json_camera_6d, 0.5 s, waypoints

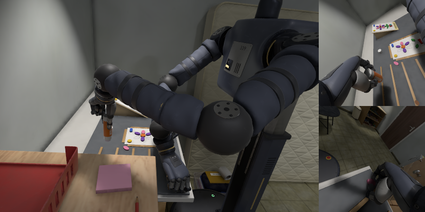R 62 292 658, -9 91 39, 62 36 -70, 7, tips 17 30 106, 18 60 107, 6 43 71, -10 40 64, -22 39 57. L -181 61 652, -9 91 40, 43 40 -81, 22, tips 16 -31 124, 23 -68 126, 6 -67 125, -10 -43 56, -22 -42 51. Base. Camera 531, 9 -91 -40
{"right": {"position": [0.062, 0.292, 0.658], "rotation": [0.781, -0.183, 0.596, 0.618, 0.361, -0.699], "gripper": 0.007, "thumb": [0.017, 0.030, 0.106], "index": [0.018, 0.060, 0.107], "middle": [0.006, 0.043, 0.071], "ring": [-0.010, 0.040, 0.064], "little": [-0.022, 0.039, 0.057]}, "left": {"position": [-0.181, 0.061, 0.652], "rotation": [0.900, -0.096, 0.424, 0.425, 0.402, -0.811], "gripper": 0.022, "thumb": [0.016, -0.031, 0.124], "index": [0.023, -0.068, 0.126], "middle": [0.006, -0.067, 0.125], "ring": [-0.010, -0.043, 0.056], "little": [-0.022, -0.042, 0.051]}, "base": [0.000, 0.000, 0.000]}

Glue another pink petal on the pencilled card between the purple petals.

{"right": {"position": [0.063, 0.282, 0.653], "rotation": [0.781, -0.184, 0.596, 0.618, 0.361, -0.699], "gripper": 0.004, "thumb": [0.017, 0.032, 0.105], "index": [0.018, 0.057, 0.107], "middle": [0.006, 0.043, 0.069], "ring": [-0.010, 0.041, 0.062], "little": [-0.021, 0.040, 0.055]}, "left": {"position": [-0.181, 0.060, 0.652], "rotation": [0.900, -0.096, 0.425, 0.425, 0.402, -0.811], "gripper": 0.007, "thumb": [0.018, -0.057, 0.114], "index": [0.021, -0.053, 0.122], "middle": [0.006, -0.055, 0.121], "ring": [-0.010, -0.043, 0.055], "little": [-0.021, -0.042, 0.051]}, "base": [0.000, 0.000, 0.000]}
